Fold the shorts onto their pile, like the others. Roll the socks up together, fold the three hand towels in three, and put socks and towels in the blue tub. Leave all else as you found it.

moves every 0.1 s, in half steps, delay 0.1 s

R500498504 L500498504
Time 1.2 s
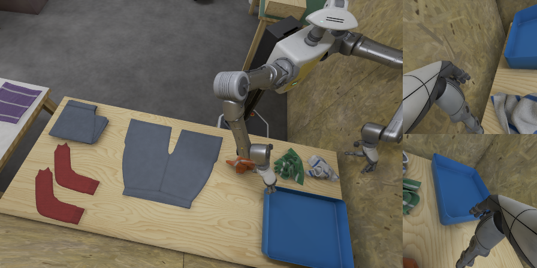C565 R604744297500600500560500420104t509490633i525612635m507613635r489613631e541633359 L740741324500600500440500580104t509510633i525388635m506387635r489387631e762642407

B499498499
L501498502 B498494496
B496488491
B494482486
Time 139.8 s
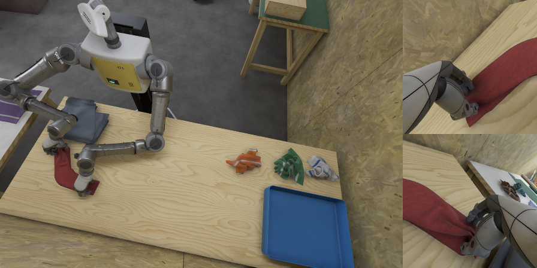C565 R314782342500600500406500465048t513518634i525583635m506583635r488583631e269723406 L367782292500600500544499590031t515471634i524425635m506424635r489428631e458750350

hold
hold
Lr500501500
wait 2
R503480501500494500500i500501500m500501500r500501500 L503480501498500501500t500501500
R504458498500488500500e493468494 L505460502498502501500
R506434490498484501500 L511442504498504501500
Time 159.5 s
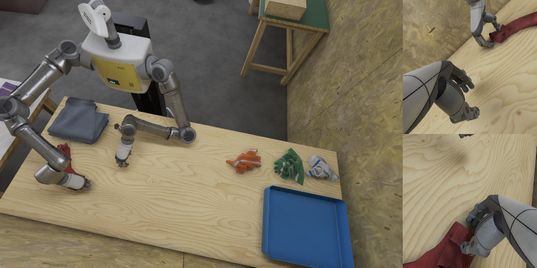C565 R354781297461591510589541478045t514520634i524581635m506581635r488582632e301700363 L415770330500600500537500593043t514479634i525420635m506419635r489419631e501762369

hold
hold
hold
R496498502t500502500i500498500m500497500r500496500
R493500503t501506500i500494500m500494500r500492500
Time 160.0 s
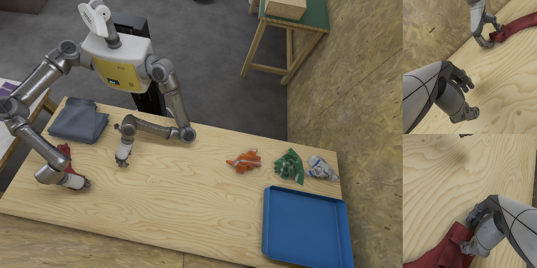C565 R354781297461591510589541478045t514520634i524581635m506581635r488582632e301700363 L415770330500600500537500593043t514479634i525420635m506419635r489419631e501762369

R491500504t501509500i500491500m500491500r500489500
R494500505t502510500i500489500m500489500r500489499
R495500504t501509500i500489500m500489500r500494499
R495502503t501507501i500496500m500495500r500495500
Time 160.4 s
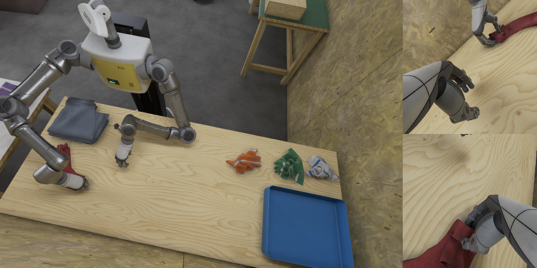C565 R352781298461591510589541478024t515530634i525571635m506570635r488569631e300700364 L415770330500600500537500593043t514479634i525420635m506419635r489419631e501762369

Rt500501501i500496500m500497500
R497502504t500502500
Rt500507498i500495499m500497499r500497500
R499502503t502523492i499488496m500492498r500495500
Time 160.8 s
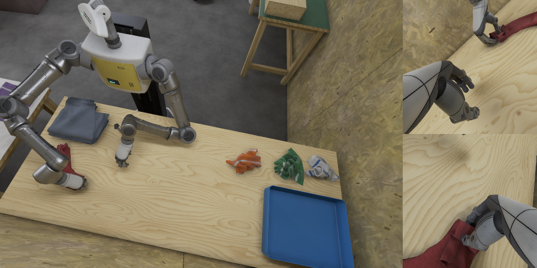C565 R352782298461591510589541478015t516534634i525566635m506566635r488566632e300700364 L415770330500600500537500593043t514479634i525420635m506419635r489419631e501762369

Rt504533486i498482493m500489496r500495500
Rt502523490i498487495m500492497r500496500
Rt501516494i498491497m500495498r500497500
R497498504498498496500t500510496i499494498
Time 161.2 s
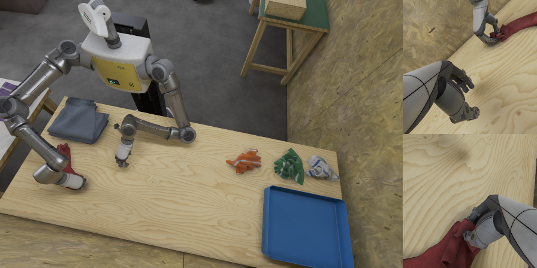C565 R351782298461591510589541478002t518543632i524561634m506562634r488560632e300700364 L415770330500600500537500593043t514479634i525420635m506419635r489419631e501762369

Rt500506498i500495499m500497499r500498500
Rt500503499i500497499
Rt499501500i500498500m500498500
Rt499500500i500499500r500499499
Rt499499501m500499500
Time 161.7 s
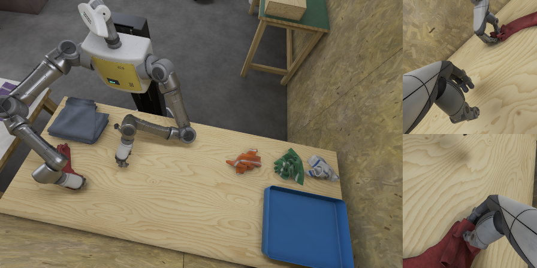C565 R351782298462592509590539479004t517541633i525562635m507562635r488558632e299701365 L415770330500600500537500593043t514479634i525420635m506419635r489419631e501762369

Ri500499500
Rt499499501r500499500
R499498503
Rm500499500
R499500503r500499500
hold
Rm500499500r500499500
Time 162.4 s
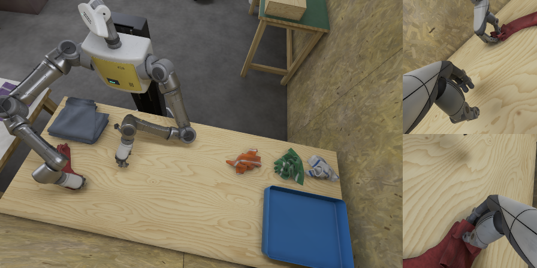C565 R351782298462592509590539479006t517539634i525561635m507561635r488557631e299701365 L415770330500600500537500593043t514479634i525420635m506419635r489419631e501762369

Rt500503499i500498500m500498500
R501498502500502500500t501516494i498491497m500494498
Rt504531486i497483493m499490495r500499500
R499500503t506542476i496477488m499487493
R499500503499500498500t506541477
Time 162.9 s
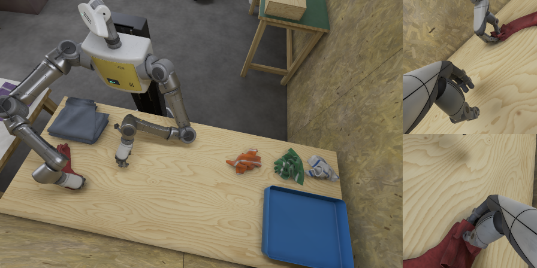C565 R351782298462592509589539478001t517542633i524559635m506559635r488556631e299701365 L415770330500600500537500593043t514479634i525420635m506419635r489419631e501762369

R499500503t505540477i496477489m499487494
R499500503499500498500t505540477r500499500
R497498504499500494500t506541476i496476488m499486493r500498500
R495494503497500488500t506541476m500485493
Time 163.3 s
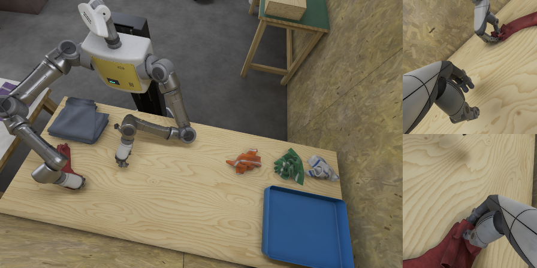C565 R351782298463593509590538478000t517543633i525559635m505559635r488555631e298701365 L415770330500600500537500593043t514479634i525420635m506419635r489419631e501762369

R493492503494502483500t506541476
R491490504493500477500t506541476i496475488r500499500
R491488504494500472500t506541476
R489486505493500470500t506541476r500499500
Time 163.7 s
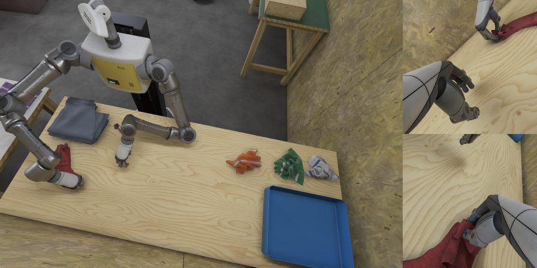C565 R350781298477597505594524476000t517543633i524559635m507559636r488554631e293703369 L415770330500600500537500593043t514479634i525420635m506419635r489419631e501762369

R489486505492500468500t506542476i496475487m499485492r500499500
R489488505492500468500t506542476
R487490506493500470500t506542476
R485490505493500470500t506542476i496474487r500499500e480524527
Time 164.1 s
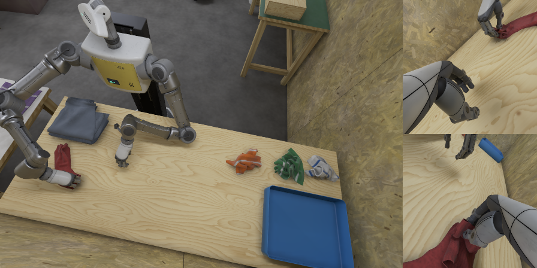C565 R348778299502600499597498476000t517543633i524559635m511559636r488553632e284708378 L415770330500600500537500593043t514479634i525420635m506419635r489419631e501762370

R485490505493500470500t506542476m495484492
R483490506493500470500t506542476
R484492508493500470500t506542476
R484494508493500470500t506541475
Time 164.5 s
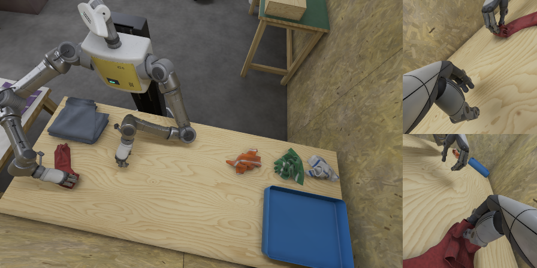C565 R346777299521598494595478476000t518544633i524560636m508560636r488552632e280712383 L415770330500600500537500593043t514479634i525420635m506419635r489419631e501761370

R484496508494500472500t506541475i495473486
R483498506494500472500t506541476
R483500506494500474500t506541475
R486502507494500474500t506541475m498483491
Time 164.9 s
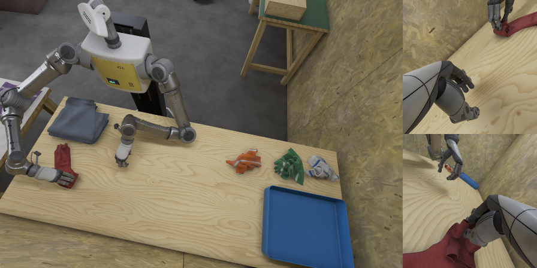C565 R343776300541591489588458478000t518544633i526560636m507560636r488552632e278721390 L415770330500600500537500593043t514479634i525420635m506419635r489419631e501761370

R487502506495500476500t506541475
R486502507493500477500t506541475e511532506
R486504507493500477500t506540476e513530500
R486506507494500478500t505540476m503487493
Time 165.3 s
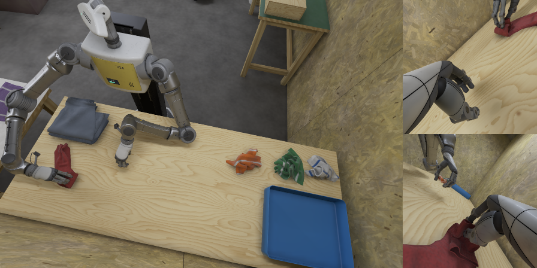C565 R340776301556581485579442480000t518546633i527560636m502556635r488551631e279729393 L415770330500600500537500593043t514479634i525420635m506419635r489419631e501761370

R486508504494500478500t505540476
R487508506495500480500t505540476
R494506505499500487500t505540476
R499500503t505539476
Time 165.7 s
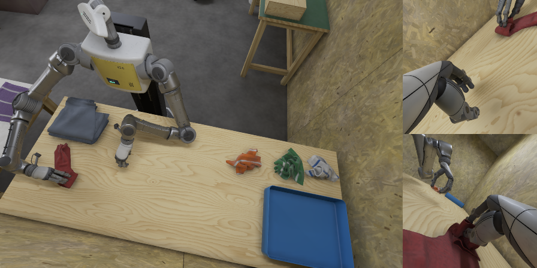C565 R337778302568571482569430482000t518546633i527560636m503556635r488551631e282735394 L415770330500600500537500593043t514479634i525420635m506419635r489419631e501761370

Rt505539476
Rt505539476
Rt505539476
Rt505539476
Rt505539476
R503498501t505539476
Rt505539476
Rt505539476
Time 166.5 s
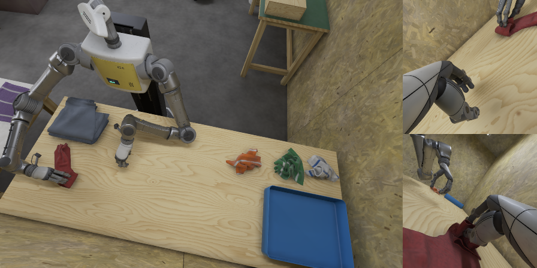C565 R337778301568571483569430482000t518546633i527560636m503556635r488551631e283736394 L415770330500600500537500593043t514479634i525420635m506419635r489419631e501761370

Rt505539476
Rt505539476
Rt505539476
Rt505539476
Rt505539476
Rt505539476
Rt505539476
R501498502498498501500t504533482i494478490m503491495r500504501
R497500504t499508495i497498497m503507500r500515502
R494502505t496480501i500518500m501524501r500531502
R492504506502498504500t495471501i498520499m501520499r500524500
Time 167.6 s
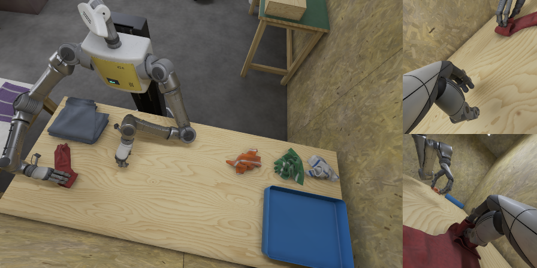C565 R337778302568571483569430483000t518546632i526562636m506561635r488561633e283736394 L415770330500600500537500593043t514479634i525420635m506419635r489419631e501761370

R491502504501500506500t494466501i498525499m501520499
R491502504501500506500t497483501i499512500m501511500r500508498
R491504504502500510500t498489500m500506500
R491506504504500514500t498490501i500499500
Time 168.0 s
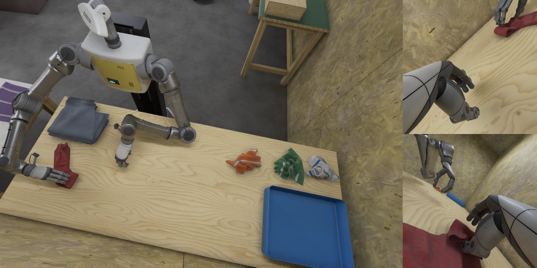C565 R334779302566574484572432483046t514523633i525586635m506585635r488583632e282735394 L415770330500600500537500593043t514479634i525420635m506419635r489419631e501761370

R489506505505500520500t498488501
R489504505506500526500t498487501i500499500
R489502505507500530500t497485501e482460495
R491500504508500532500t497484501e483454492
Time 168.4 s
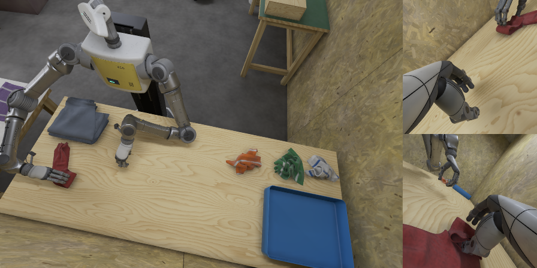C565 R331779303551585487583448480047t514522633i525585635m506585635r488585632e278728394 L415770330500600500537500593043t514479634i525420635m506419635r489419631e501762370

R494500505509500533500t497485501
R494498505509500533500t498486501
R495494504508500532500
R499486503506500528500t499492500
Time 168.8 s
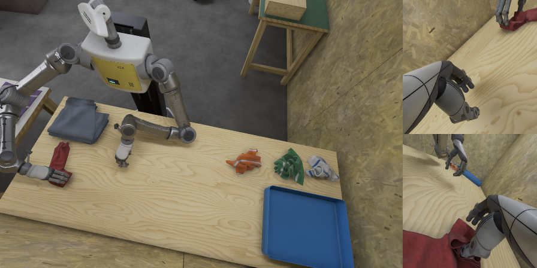C565 R329779303532594492592467478057t512511634i525585635m506585635r488585632e276720393 L415770330500600500537500593043t514479634i525420635m506419635r489419631e501762370

R503478501505500529500t500498500
R507474501505500529500t501505500
R512476501506500528500t502509500e506454475
R517480499507502525500t502509500
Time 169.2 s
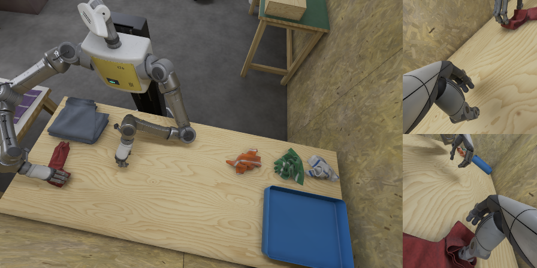C565 R328776304512599497597488477059t512509634i525585635m506585635r488585632e274711391 L415770330500600500537500593043t514479634i525420635m506419635r489419631e501762369

R524484495505500524500
R532486494505500524500
R540488492505500524500
R547488491505500524500
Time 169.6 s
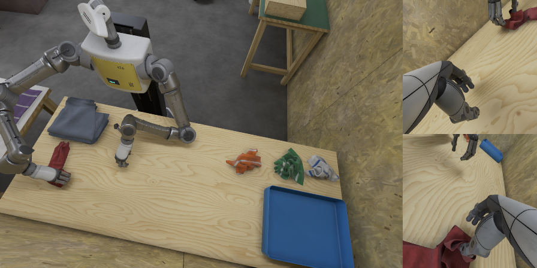C565 R334773302491600501597509476052t513516634i525585635m506585635r488585632e279703383 L415770330500600500537500593043t514479634i525420635m506419635r489419631e501762369

R538492496504500518500
R519494498
hold
R499498503500500500500
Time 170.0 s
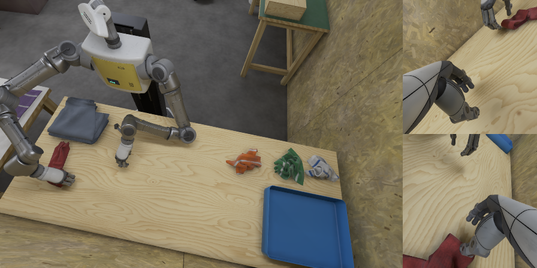C565 R339772301483599503596517476052t513516634i525585635m506585635r488585632e282701378 L415770330500600500537500593043t514479634i525420635m506419635r489419631e501762369

hold
hold
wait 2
R495496503499500498500t500497500i500503500m500503501r500503500 L493498503498502501500
R487494506498502496500t499494500i500507500m500507501r500507500 L482498504498504501500
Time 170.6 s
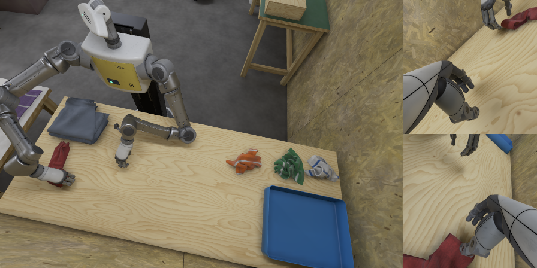C565 R339772301483599504596517476052t513516634i525585635m506585635r488585632e282701378 L415770330500600500537500593043t514479634i525420635m506419635r489419631e501762369

R481492507499502494500t499491499i500510500m500510500r500510500 L471498505499506498500
R477490507499502494500t498489500i500511500m500511500r500511500 L464498504500508500500
R474490506499504494500t498489500i500511500m500511500r500511500 L462498504500508500500
R475488507497504493500t498489500i500511500m500511500r500511500 L462496504500508500500
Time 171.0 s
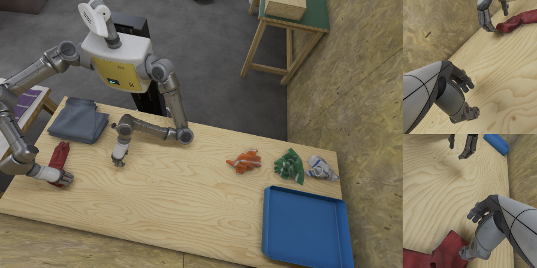C565 R335771302487599503596513475071t512508634i525595636m506595635r488595632e280701381 L410770331500600499541501591043t514479634i525420635m506419635r489419631e497762367

R475488507498502492500t499492500i500508500e486498518 L462496504500508500500
R473488508498504492500e487496515 L462496504500508500500
R475490507498504492500e490498511 L462496504500508500500
R475490507499504494500 L463498506500508500500
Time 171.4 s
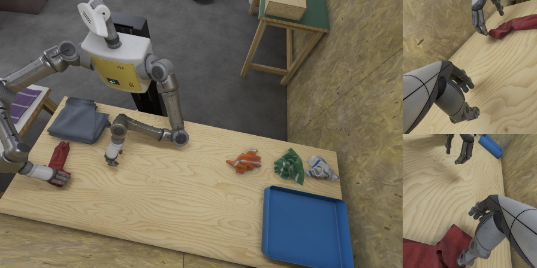C565 R329769303493600502596508472094t510496634i525606636m506606635r488606632e276700386 L401769331500600499546500589043t514479634i525420635m506419635r489419631e490761364

R475488507497502495500 L463498506500508500500
R477488507497502493500 L465498505499508503500
R480490505499502494500 L471498505499506503500
R486494504500502496500 L481498502500504500500
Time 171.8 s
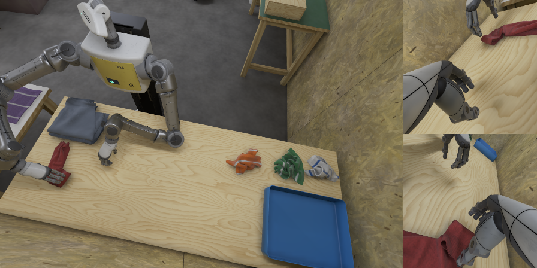C565 R324767304498600500595502470094t510496634i525606636m506606635r488606632e273700390 L393769332500600500551500586043t514479634i525420635m506419635r489419631e484761362

R495496503 L492496502
L498498501
hold
hold
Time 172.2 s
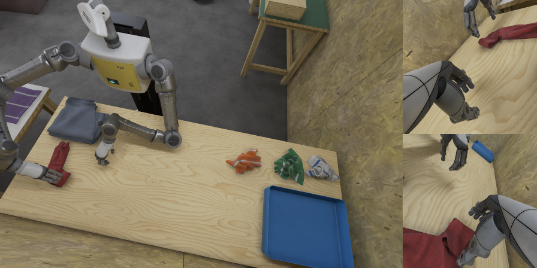C565 R322766304500600500595500470094t510496634i525606636m506606635r488606632e272700391 L390769332501600500553500585043t514479634i525420635m506419635r489419631e481760361

hold
hold
L504498503
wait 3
R506508504
R510520506
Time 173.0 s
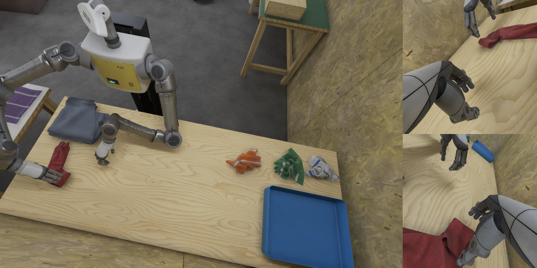C565 R322767304500600500595500469094t510496634i525606636m506606635r488606632e272700391 L390769332500600500553500585043t514479634i525420635m506419635r489419631e481760361

R512534507
R514544507 L503498501
R511550506
R506550504
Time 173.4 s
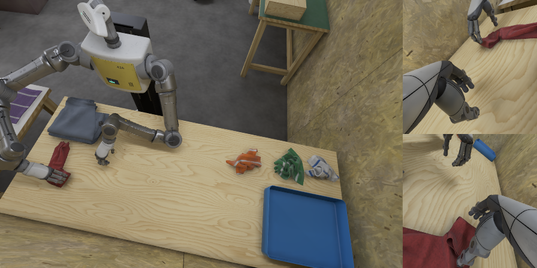C565 R324775305500600501595500470094t510496634i525606636m506606635r488606632e273704391 L390769332501600500553500585043t514479634i525420635m506419635r489419631e481760361

R503540501498502501500e508520494
R504530503e506514495
R504512503
hold
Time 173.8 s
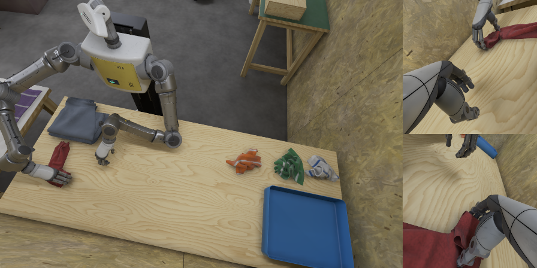C565 R324783306500600500595500469094t510496634i525606636m506606635r488606632e274708390 L390769332501600500553500585043t514479634i525420635m506419635r489419631e481761361

Rt500500499
hold
R503498501i500499500m500498500r500499500
R504498500t500503500i500495500m500495500r500496500
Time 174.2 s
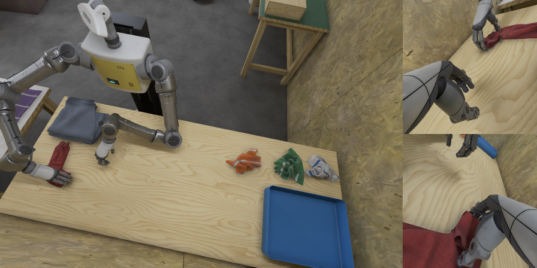C565 R324783306500600500595500469094t510496633i525606636m506606635r488606632e274708390 L390769332500600500553500585043t514479634i525420635m506419635r489419631e481761361

R506498499499498498500t501506501i500492500m500492500r500493500
R506498499t502510501i500490500m500490500r500490500
R506498499t502511500i500490500m500489500r500489500
R506498499t502511500i500490500m500489500r500489500
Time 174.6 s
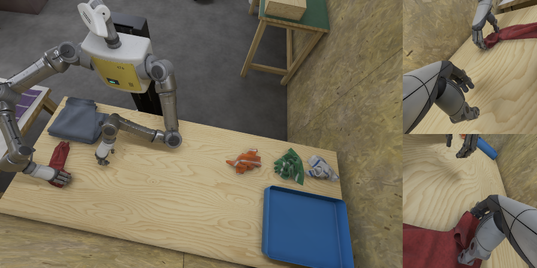C565 R325783305501600500595499470078t511502634i525597636m506596635r488597632e274709390 L390769332500600500553500585043t514479634i525420635m506419635r489419631e481761361

R508498498t502510500i500489500m500489500r500489500
R509498500t502510500i500496500m500495500r500495500
R509498500t501504500i500496500m500496500r500496500
R507498501t501504500i500497500
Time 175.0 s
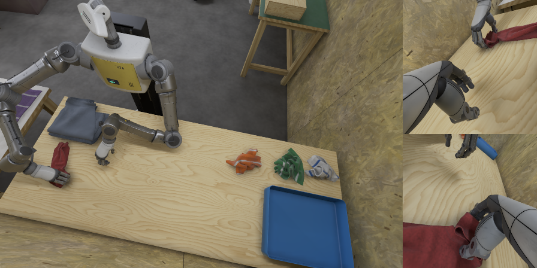C565 R326783305501600500595499470056t513514634i525586636m506585635r488586632e275709389 L390769332500600500553500585043t514479634i525420635m506419635r489419631e481761361

R507498501t500499500i500499500m501500500r500498500
R509498500t501517498i499491499m500495499r500495500
R508500498t503533493i499482497m500490498r500494500
R506500499t503537490i499479495m500488497r500494500
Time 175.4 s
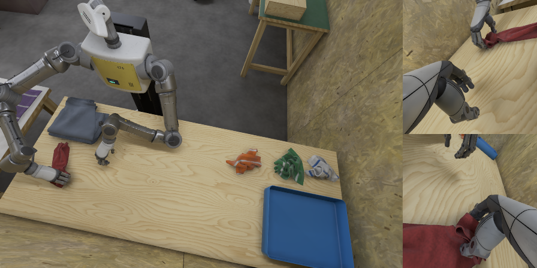C565 R328783304501600500595499469044t514521633i524580635m506582635r488583632e275709389 L390769332501600500553500585043t514479634i525420635m506419635r489419631e481761361

R506498499t501522494i499486497m500490498r500493500
R507498501t497482505i501509502m500504502r500500499
R507498501t495472505i501516502m500510502r500505499
Rt495469504i501519502m500514502r500508500
